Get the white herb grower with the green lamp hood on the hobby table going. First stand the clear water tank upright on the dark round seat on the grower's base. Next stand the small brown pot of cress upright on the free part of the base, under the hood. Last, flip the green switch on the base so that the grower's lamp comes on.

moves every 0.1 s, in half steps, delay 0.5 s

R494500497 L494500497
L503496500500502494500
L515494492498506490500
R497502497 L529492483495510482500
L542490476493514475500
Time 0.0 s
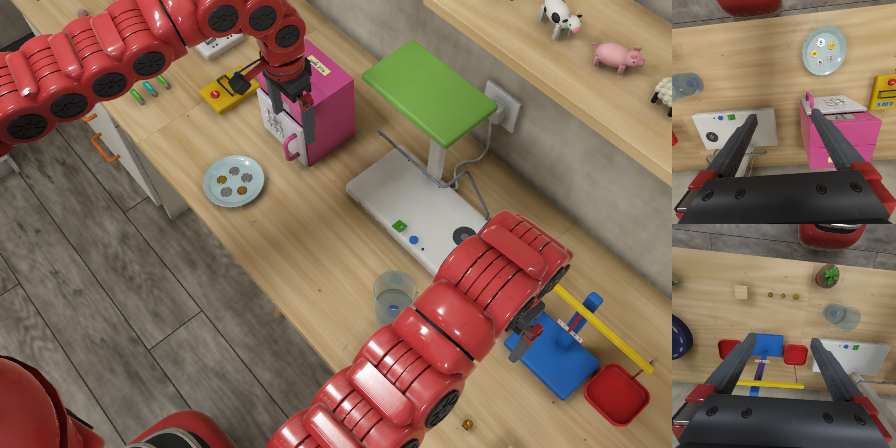C560 R542720329500600501436499577080e505650291 L470729429500600499436501577080e423652406

L554488471493516469500
L561486467492520465500
L562486462493522463500
L562484460493522461500
L561484458493520461500
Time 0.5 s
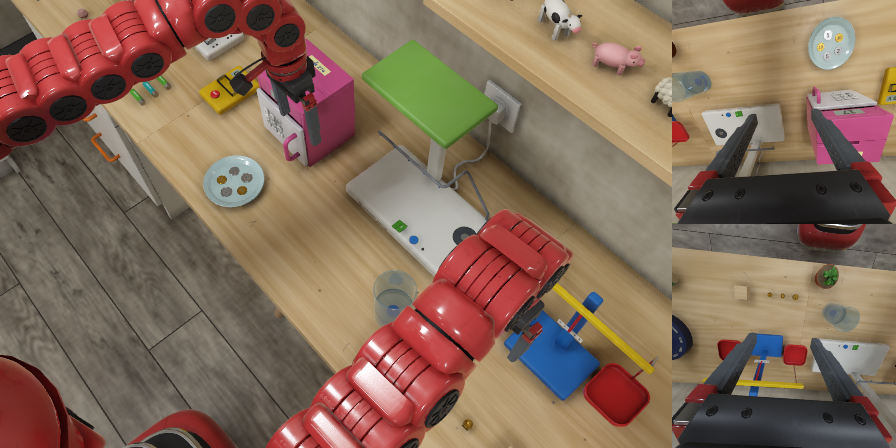C560 R543720329500600501436499577080e505650292 L475727428509599496440509580080e422655407

L558486456493520461500
L555484453496520461500
L550486446499520460500e513566477
L547484440501520460500e525582452
R498500496 L544482435504520460500e539592429
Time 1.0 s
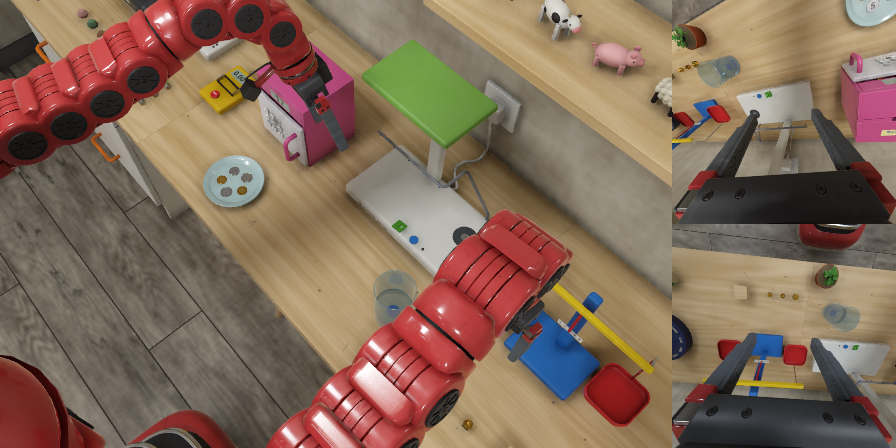C560 R543720329500600501436499577080e505650292 L490724420535593488458527587080e419663405

L539480429507520460500e545588408
L531482425511516461500e546572398
L523480420516514465500e544556394
L513476413520514467500e534540390
Re516500523 L505472409523512469500e529540393
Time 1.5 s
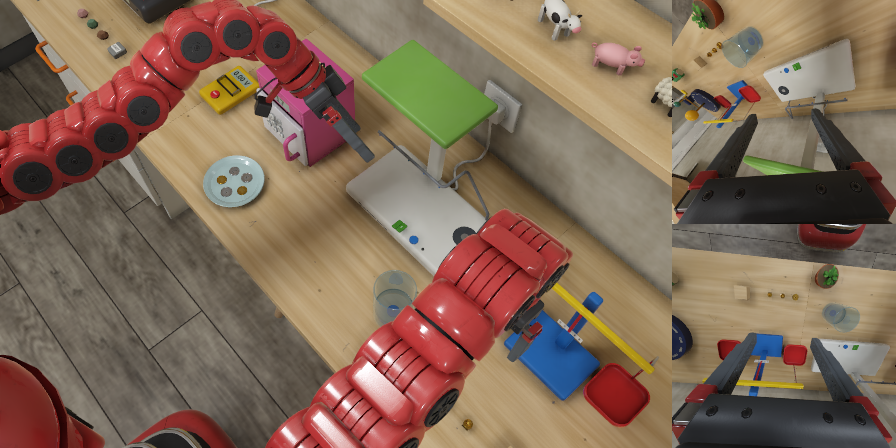C560 R543720329500600501436499577080e505650292 L502718410558579480481536591080e421677395

Re516500523 L500472407526512472500e519546403
L495470405526512475500e507548413
L491466401529512475500
L486464397530512476500
L487468403529510478500e487524408
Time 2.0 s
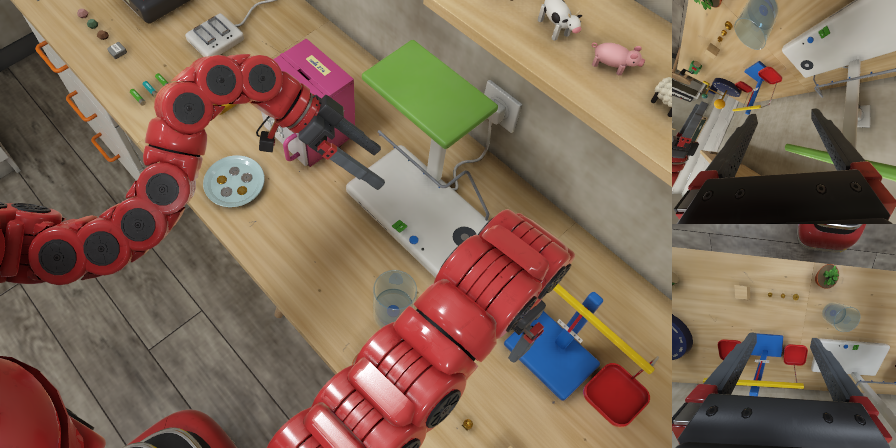C560 R543720329499600501436499577080e506650292 L507713393576562481500529596080e430689366

L489476418523508481500
R496502499 L492484446
hold
hold
L497500497501500499500
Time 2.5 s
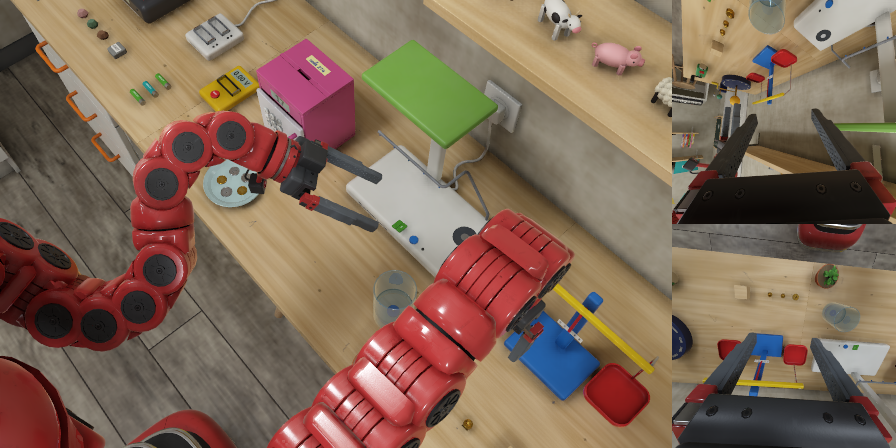C560 R543720329499600501436499577080e506650292 L504706372585551486512507599080e428697342

hold
R496500496
L497500500
R497506497 L497506500
R496516499e515510519 L497514500e508512515
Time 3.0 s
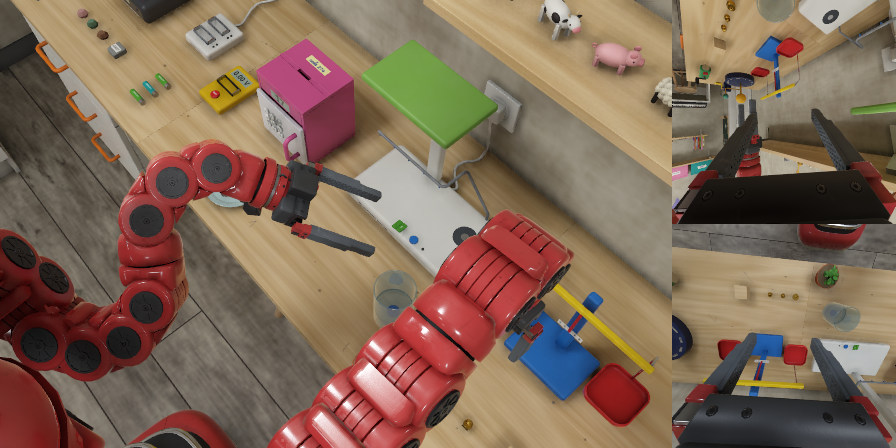C560 R543720329499600501436499577080e506650292 L504704366587547488514500599080e426699335

R496528499e513524521 L497528500e508526515
R494540497e512536519 L497540500e508538515
R497552497e515544519 L497552500e505548513
R497552497e515544519 L497552500e505546513
R496542499e515540519 L496544499e508540512
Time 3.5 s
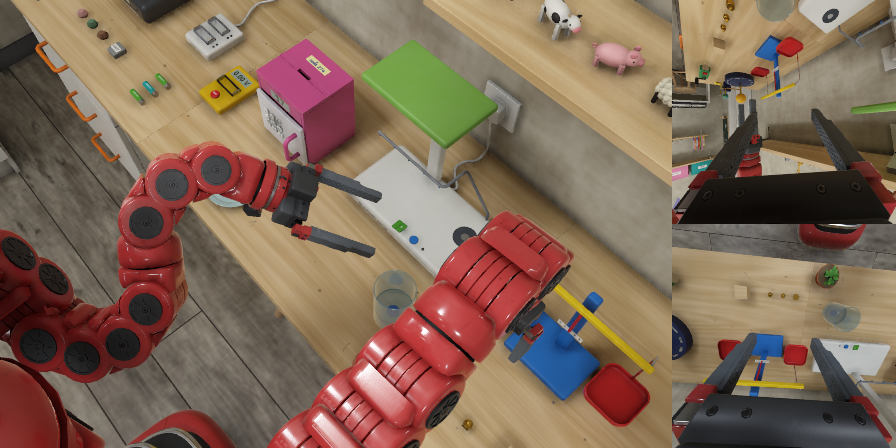C560 R543720329500600501436499577080e506650292 L504705365588547488514500599080e426699335

R494536497e512538519 L496538499e509536514
R494536497e513538518 L496536499e509538514
R496540496e513540518 L497540500e509540514
R496542499e515540519 L497542500e509542514
R496544499e515542519 L497544500e509542514
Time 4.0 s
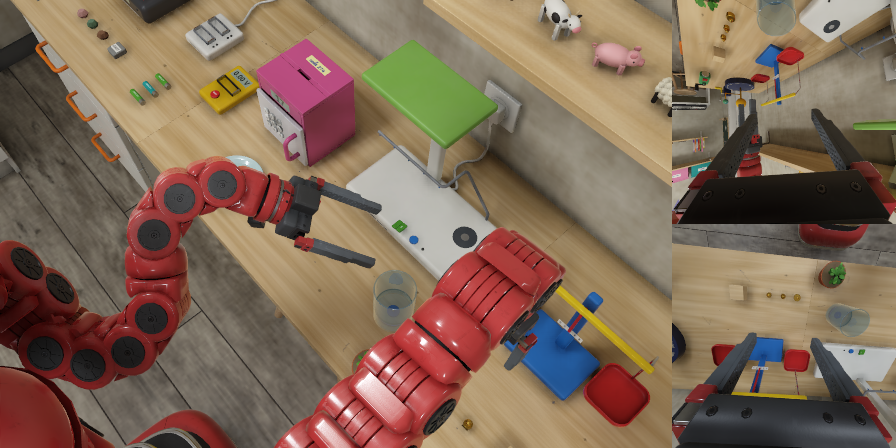C560 R543731329499600501436499577080e506660292 L504715365588547488514500599080e425709335

R496542499e515540519 L496540499e509540514
R497542497e513540518 L496540499e509540514
R497542497e513540518 L497542500e509542514
R496544499e513544518 L497546500e509544514
R496544499e512544519 L497546500e508544512
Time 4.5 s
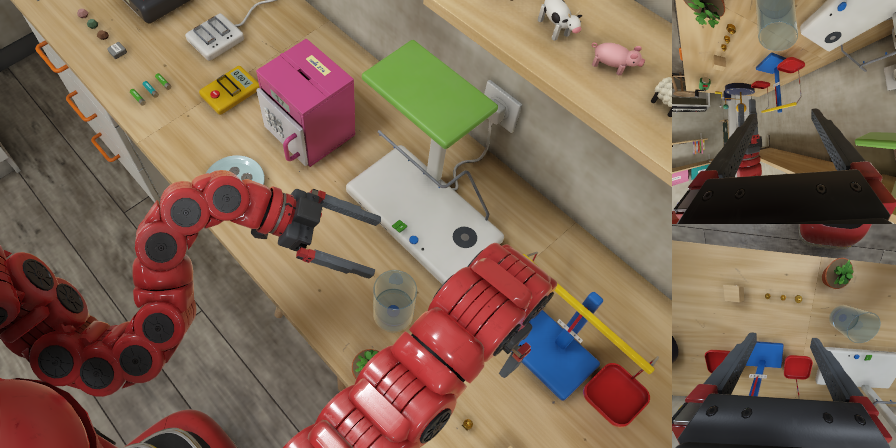C560 R543738329500600501436499577080e506667292 L504723365588547488514500599080e426716335

R496544499e513544518 L496544499e508544512
R497542497e513542518 L496542499e509544514
R497544497e513546518 L497544500e509546514
R496548499e513548518 L497548500e509548514
R496548499e513548518 L497548500e508548512
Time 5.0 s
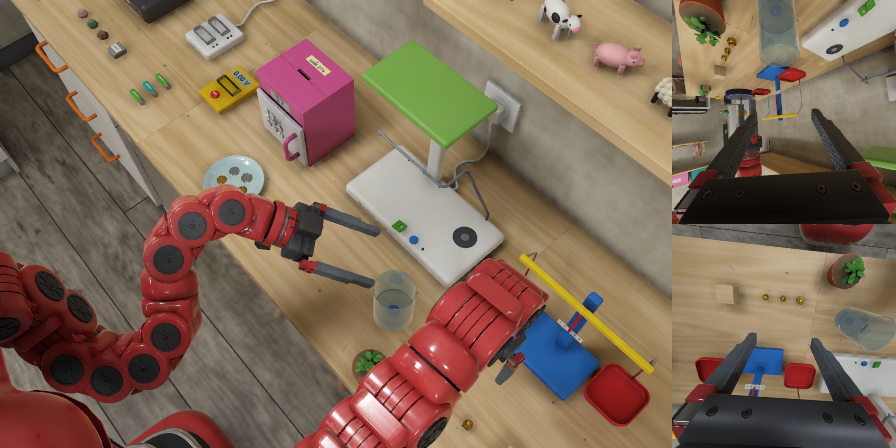C560 R543748329500600501436499577080e506676292 L504732365588547488514500599080e426725335

R496548499e513546518 L497548500e508548512
R497546497e512546517 L497546500e508548512
R497546497e512548517 L497548500e508548512
R497542497e512546517 L499542499e510544512
R496534499e513540518 L499534499e510538512
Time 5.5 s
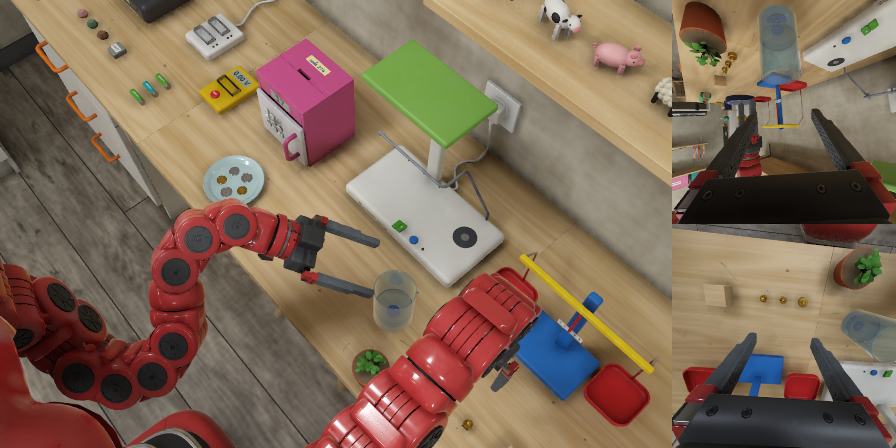C560 R543759329499600501436499577080e506688292 L504743365588547488514500599080e426738335

R496520499e512526517 L496520499e510524512
hold
hold
R497502500 L497502500
hold
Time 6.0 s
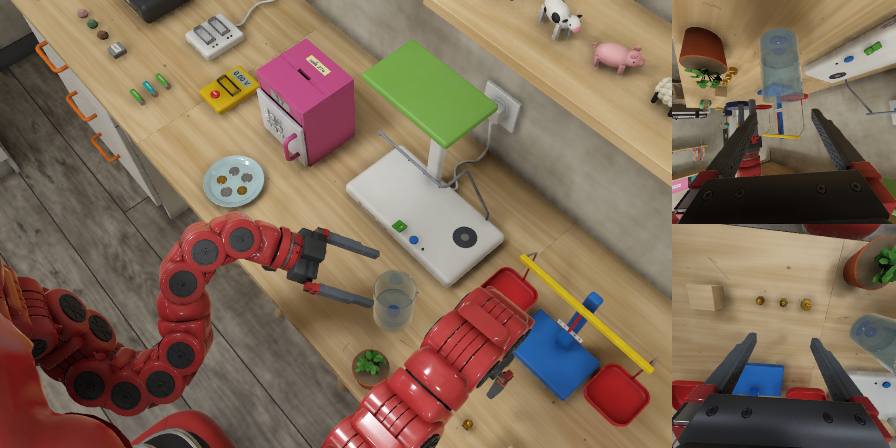C560 R543769329500600501436499577080e506698292 L504753365588547488514500599080e426747335

hold
hold
L507514498
L520530496
L532548495
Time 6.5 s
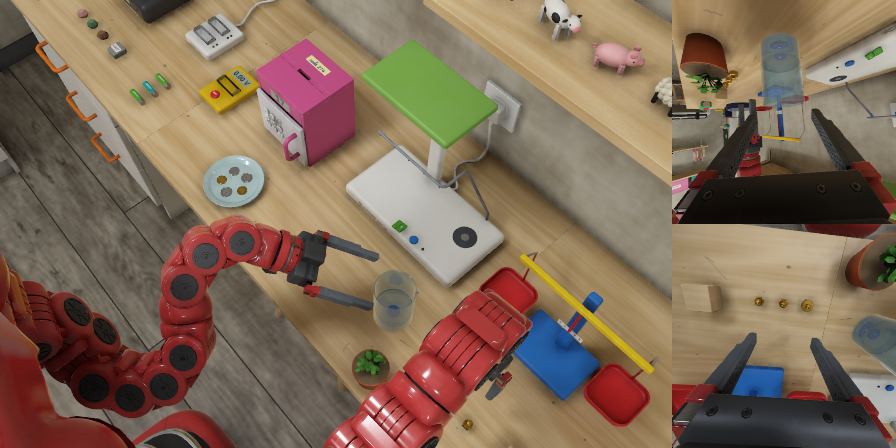C560 R543770329500600501436499577080e506700292 L504754365588547488514500599080e426749335

L539560490499502501500
L542564490
L542562490
L537554493
L531546493
L522536494
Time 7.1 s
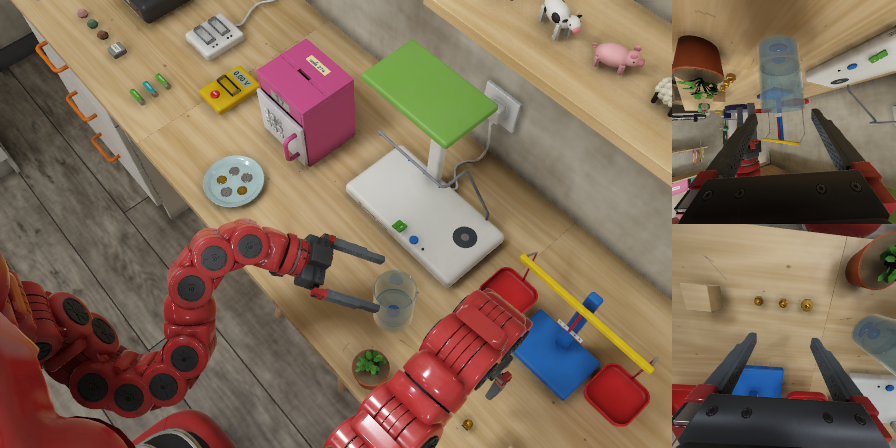C560 R543770329500600501436499577080e506700292 L508760365587547487514500599080e427752335

L518528495
L508518497
hold
hold
hold
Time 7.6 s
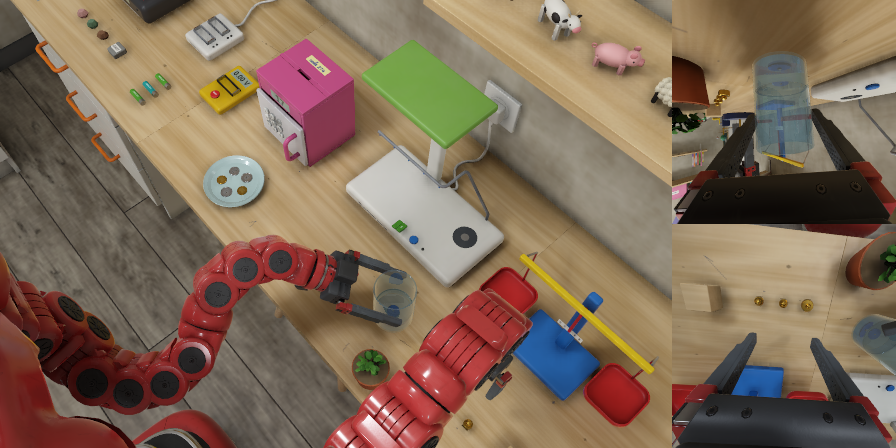C560 R543770329500600501436499577080e506700292 L518772363587547487515501599080e427757335

hold
hold
hold
hold
hold
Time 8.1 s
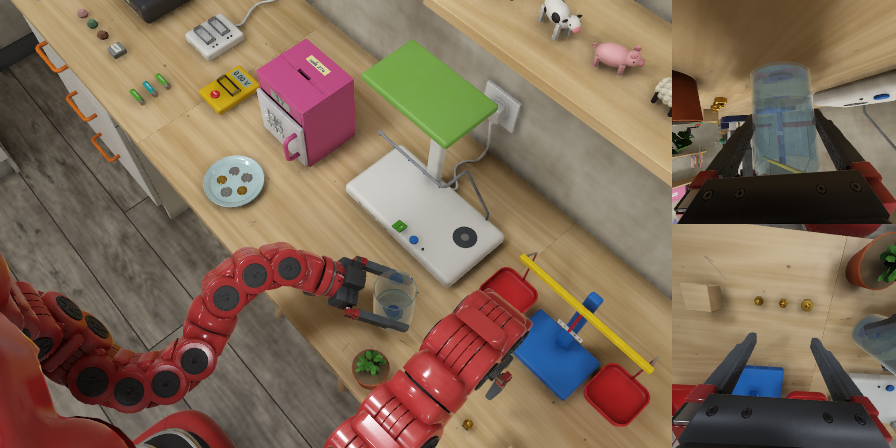C560 R543770329500600501436499577080e506700292 L519775363587547487514500599080e427758335

L496500499501500499460
L496500499501500499460
L497500500500500500460
L499500499500500500460
L499500499500500500490
L499500499500500500490
L500490503500498500490
L504472507500494500500
L513448518500488500500
L524428530501482499500
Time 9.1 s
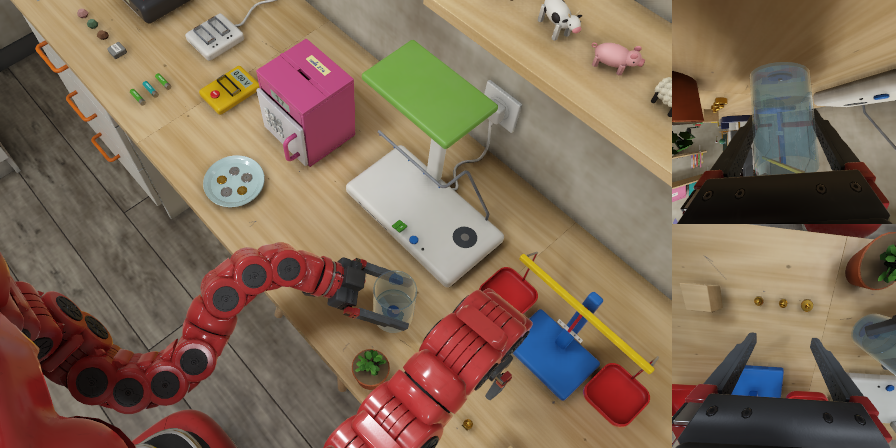C560 R543770329500600501436499577080e506700292 L519775363587547487514500599073e427758335

L531426543501474499500
L531442546501464499500
L530460547500458497500
L530470544500456497500
L531478548501454499500
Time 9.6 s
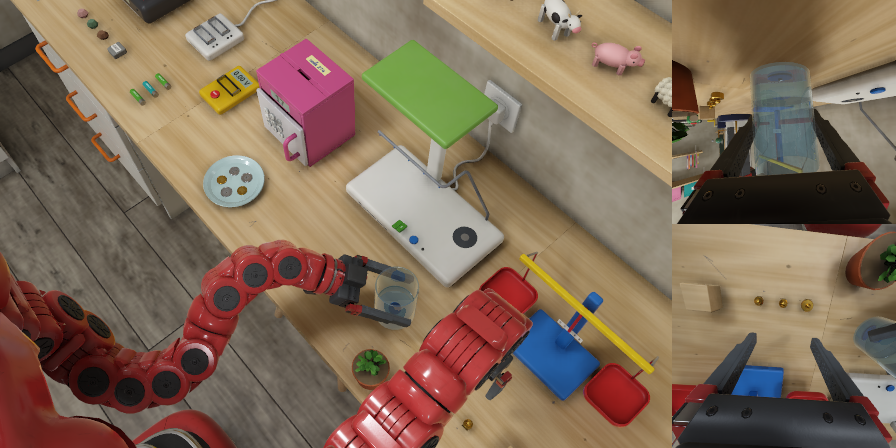C560 R543770329500600501436499577080e506700292 L521770365587548491510500600073e430754335

L532482551500454500500
L533484555501454499500
L532486554501456499500
L532486551501458499500
L527488550500460497500
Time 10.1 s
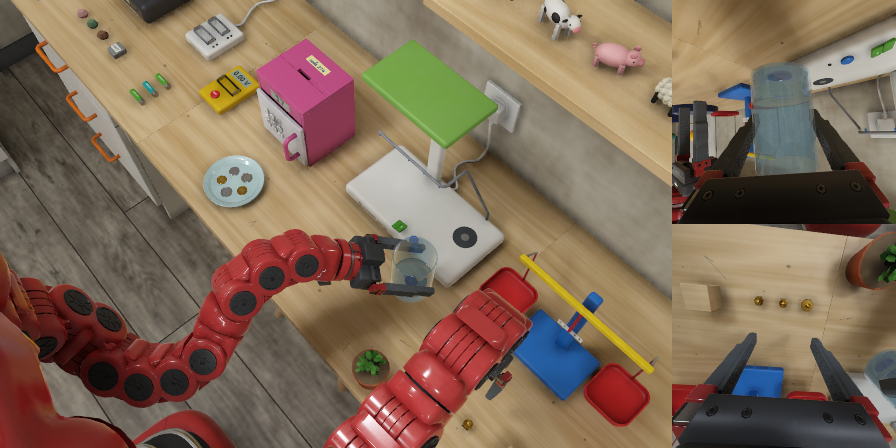C560 R543770329500600501436499577080e506700292 L529759375587547516482500598073e436748332

L523492543500466497500
L517492535499472499500
L508494524500480500500
L500496514
hold
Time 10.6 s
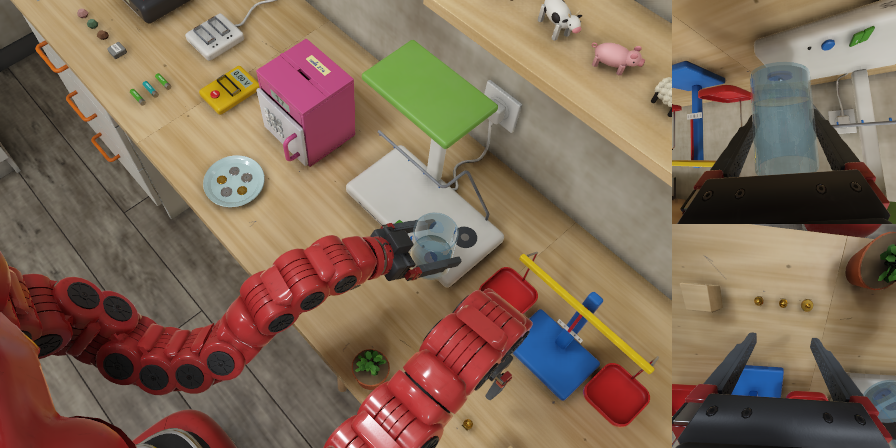C560 R543770329500600501436499577080e506700292 L537756387576547544450499587073e445746335

hold
hold
hold
L510506507
L522514518
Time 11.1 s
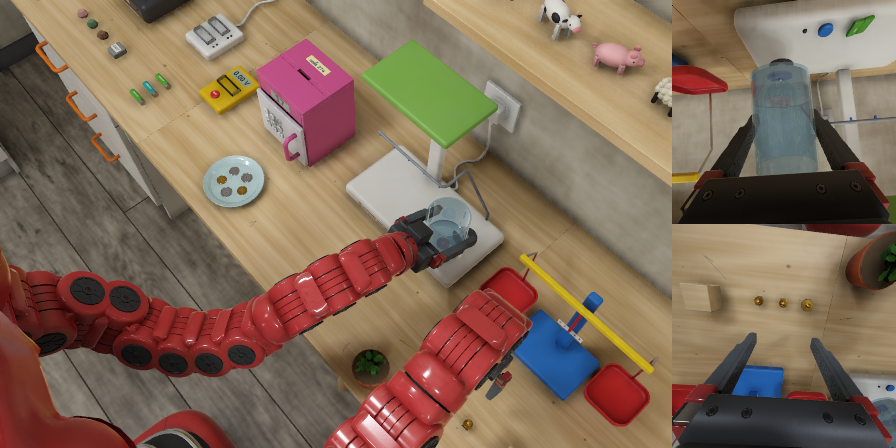C560 R543770329500600501436499577080e506700292 L541754393568547557436500577073e450743338

L534522529
L538528533
L538526535500502497500
L535528530
L528524529
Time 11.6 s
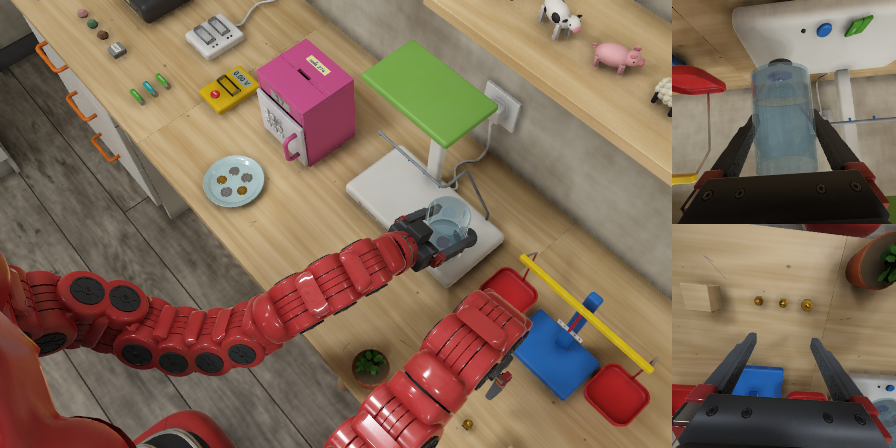C560 R543770329500600501436499577080e506700292 L542755394568547557436500577073e451743340

L525522520
L515526516
L509524511
L503520506
L500518500
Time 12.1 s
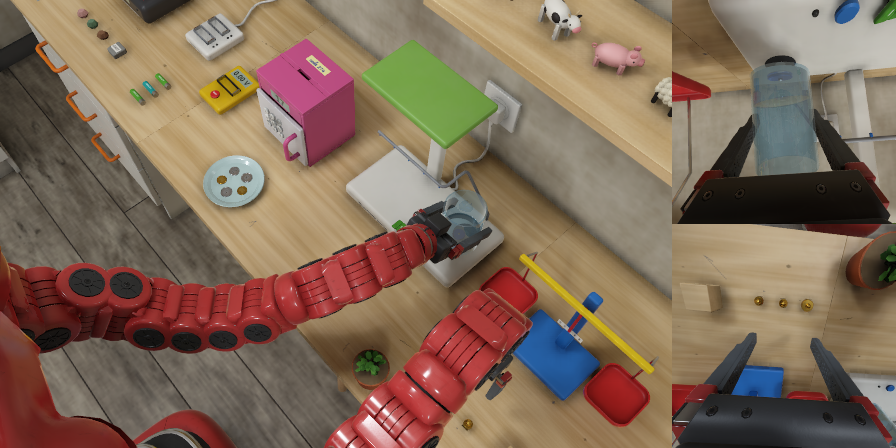C560 R543770329500600501436499577080e506700292 L551761401568546557436500577073e456741349

hold
L497504497
hold
hold
L499500499500500500510
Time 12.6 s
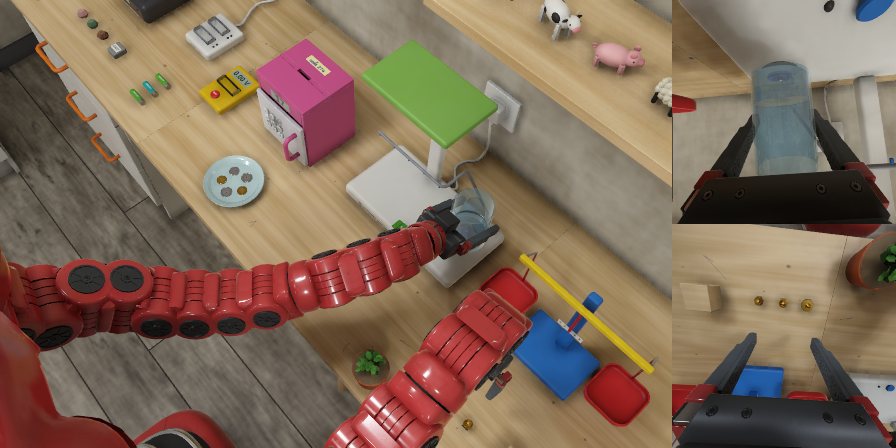C560 R543770329500600501436499577080e506700292 L554766404568546557436501577073e457741353

hold
hold
hold
L490494493
L478486482
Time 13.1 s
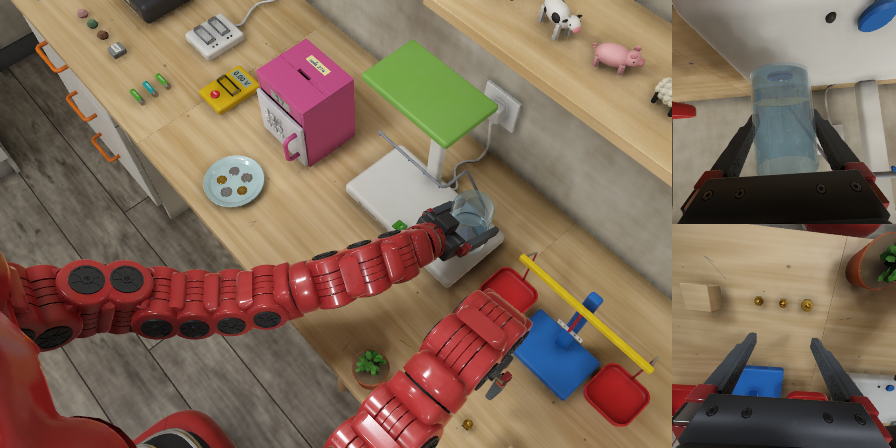C560 R543770329500600501436499577080e506700292 L554767404568546556436500577073e458741353

L462474467
L447462454
L434460436503502500500
L425456425
L420468412503502500500
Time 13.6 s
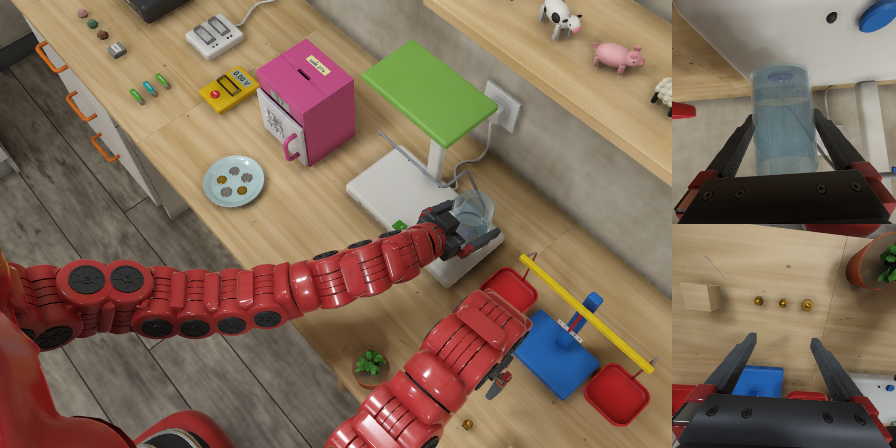C560 R543770329499600501436499577080e506700292 L554767404568547556436501577080e456742352

Re511500521 L420480404503502500500e455514401
L423490398501504501500
L423498395501504501500
L423492395503504500500
L423498392503504500500e442518416
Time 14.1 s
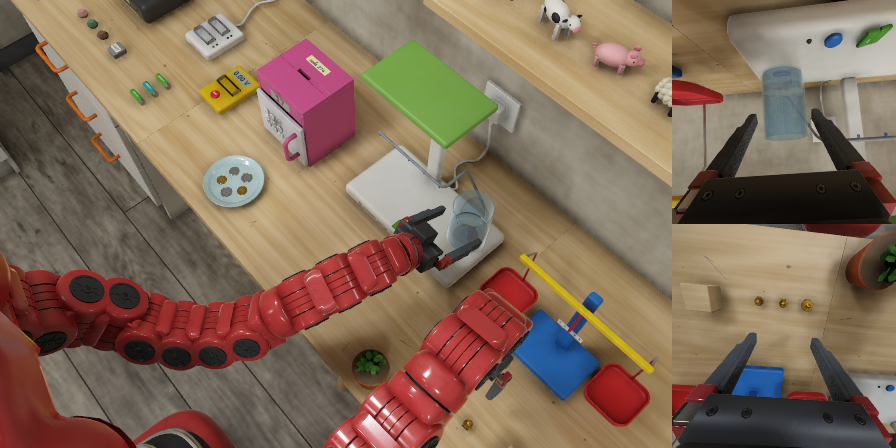C560 R543770329499600501436499577080e506700292 L540759392569546555437501578080e447748334

R496502499e510502515 L423498395503504500500
L423496395503504500500
L423500395501504501500
L424504394501506501500
L426514398
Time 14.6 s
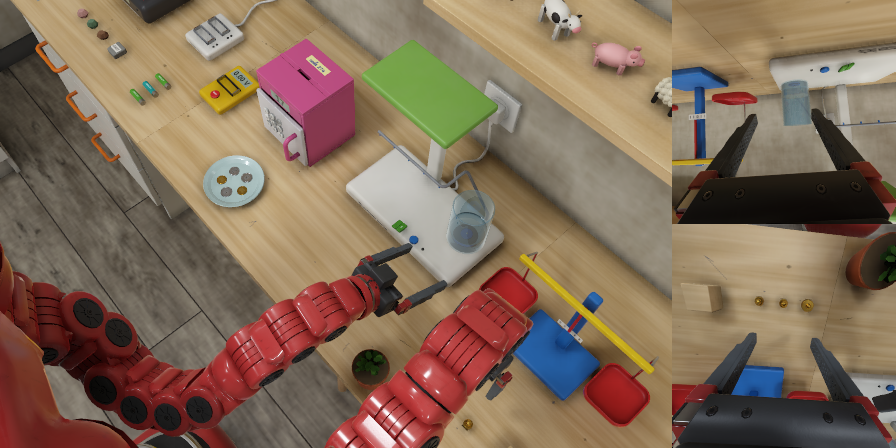C560 R543770329499600501436499577080e506699292 L523757370572546552441501581080e433749308

R497498500 L429526406503502500500
L439530419
R497500500 L451532432
L466526455500500500500
L481516477
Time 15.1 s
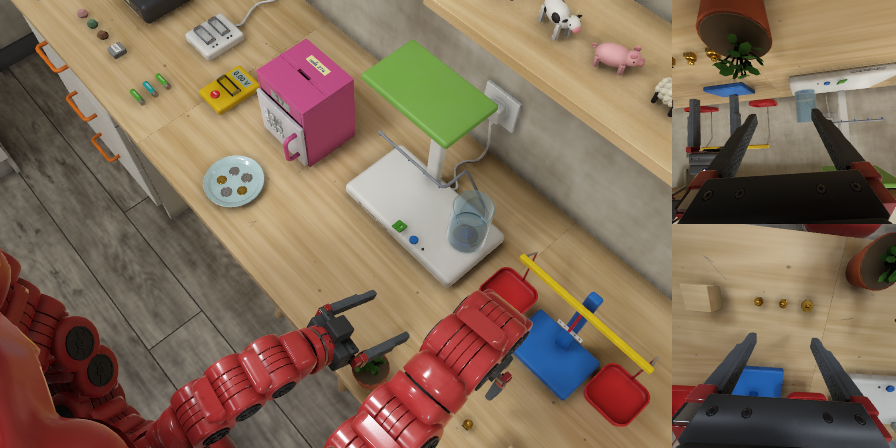C560 R543770329499600501436499577080e506700292 L507757346574546548445500584080e414752290

L491506492
hold
hold
L506510503
L514522508
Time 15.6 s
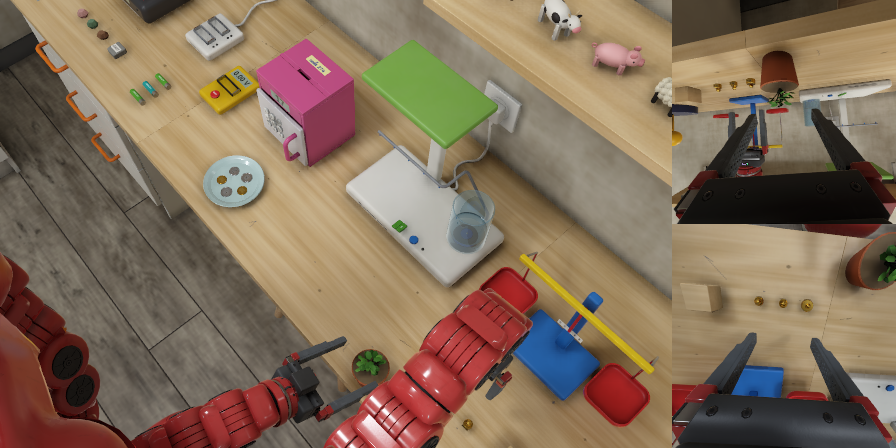C560 R543770329499600501436499577080e506700292 L496763332575546548446500584080e402757284

L525538515
L530546517501502499500e529518530
L532550519
L529550522500502500500
L525546518
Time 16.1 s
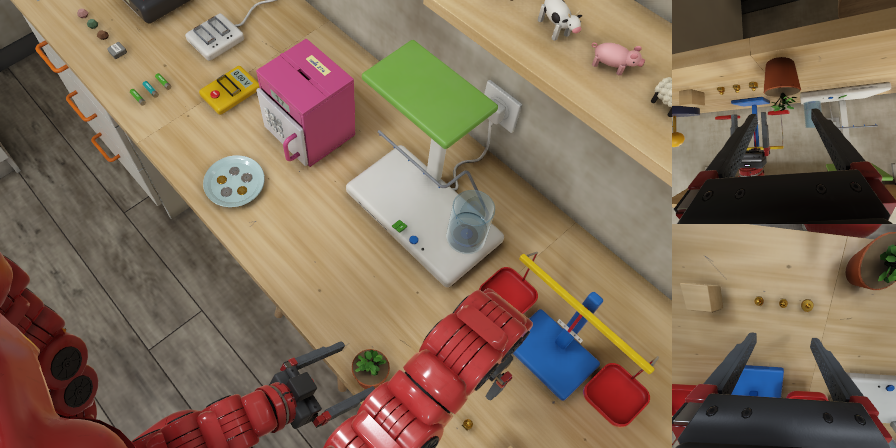C560 R543770329500600501436499577080e506700292 L497765332575546548446500584080e402758285

L520540516
L516532512
L513524509
L507514504
hold
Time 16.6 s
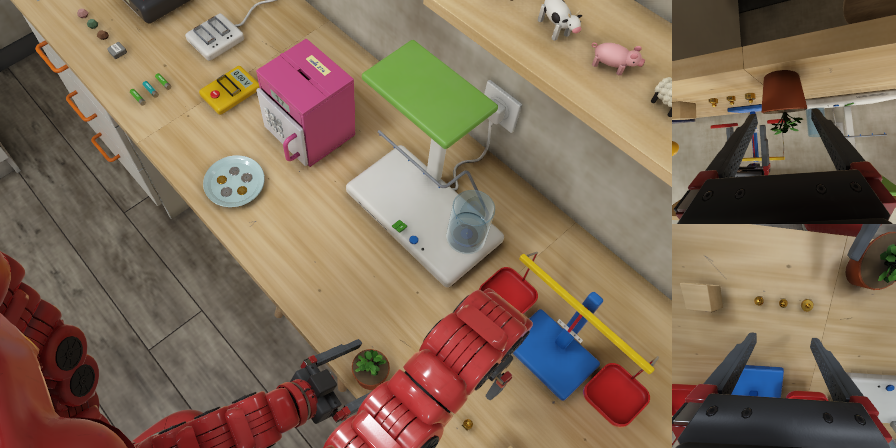C560 R543770329500600501436499577080e506699292 L504775336575545549446499584080e406763290

hold
L497500500
hold
L497502500500500500493
hold
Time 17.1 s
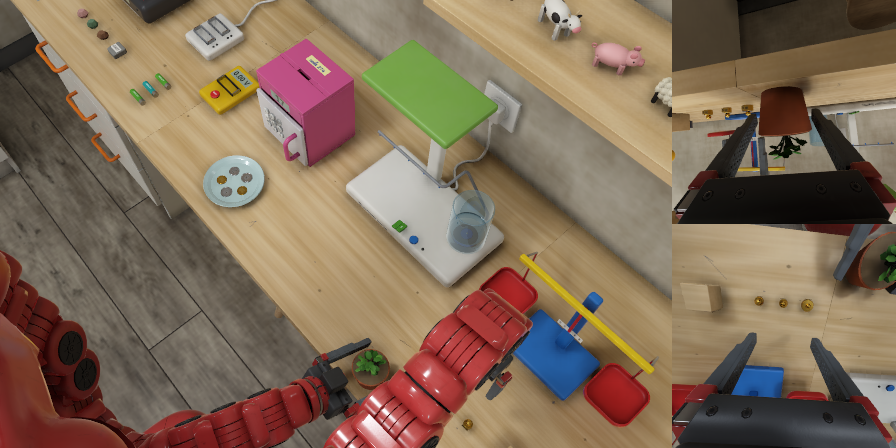C560 R543770329500600501436499577080e506699292 L507780338575545548446499584080e408765293

L499500499
hold
L499500499500500500493
L497500500
L497500500500500500493
hold
